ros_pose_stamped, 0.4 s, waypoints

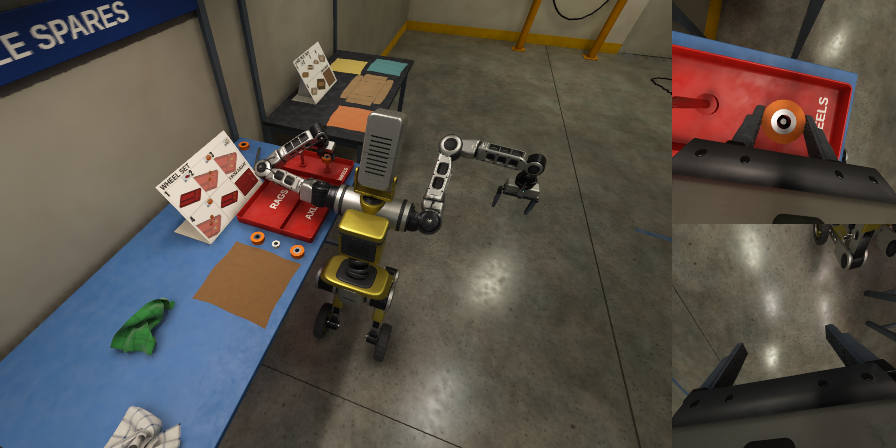R 246 -512 142, 0 0 -100, 0 100 0, 110. L 363 325 92, 43 -1 -90, -2 -100 0, 54. Base. Camera -826 -182 1005, 63 24 -74, 36 -93 0
right_pose: {position: {x: 0.2459, y: -0.5115, z: 0.1416}, orientation: {x: -0.001, y: 1.000, z: -0.001, w: 0.000}}
right_gripper: {position: 0.1100}
left_pose: {position: {x: 0.3626, y: 0.3253, z: 0.0916}, orientation: {x: 0.975, y: -0.008, z: 0.223, w: 0.001}}
left_gripper: {position: 0.0540}
base: {forward: 0.0000, left: 0.0000, turn_left: 0.000}

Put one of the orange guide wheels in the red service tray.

right_pose: {position: {x: 0.2458, y: -0.5116, z: 0.1416}, orientation: {x: -0.001, y: 1.000, z: -0.001, w: 0.000}}
left_pose: {position: {x: 0.3626, y: 0.3255, z: 0.0817}, orientation: {x: 0.974, y: -0.003, z: 0.227, w: 0.001}}
left_gripper: {position: 0.0462}
base: {forward: -0.0001, left: 0.0000, turn_left: 0.000}
